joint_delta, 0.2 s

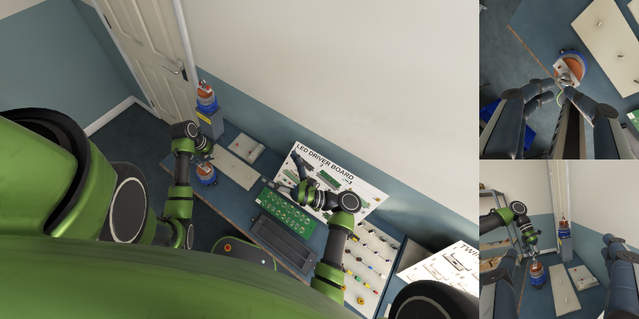R joints 4 -16 110 91 -102 4, 418 -12 398, 53 85 0, 85 -53 0, 126, tips 0 -75 146, 12 74 147, -12 74 147. L joints 20 -4 108 27 -100 101, 423 326 217, -9 21 -97, 42 -88 -23, 14, tips 0 16 145, 12 -15 146, -12 -15 146. Torso joints 839. Camera 93 22 1025, 43 15 -89, 33 -94 0

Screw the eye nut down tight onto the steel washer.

Rt500500500i500500500m500500500 L532452538498703800499t500500500i500500500m500499500
